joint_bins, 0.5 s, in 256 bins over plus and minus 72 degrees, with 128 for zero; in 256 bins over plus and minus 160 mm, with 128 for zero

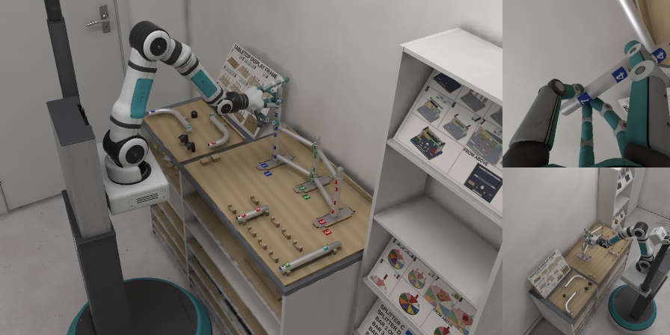R joints -14 15 131 9 -43 -97, 676 132 341, 96 14 -23, -15 99 -3, 17, tips 0 -20 146, 89 -29 145, 7 13 145, -7 13 145, -89 -29 145. Torso joints 675. Base. Camera -228 -1590 1488, 34 72 -60, 91 -42 1

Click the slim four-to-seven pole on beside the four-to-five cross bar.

123 135 123 129 120 130 4 128 129 127 128 128 128 130 128 128 126 128 128 128 128 128 128 128 128 128
